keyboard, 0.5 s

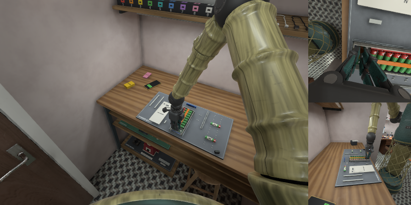R 139 746 560, 8 99 -7, 63 0 78, 10. Base. Camera 797, 0 69 72, 100 0 0

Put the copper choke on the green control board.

> f3 k1 j1 x10
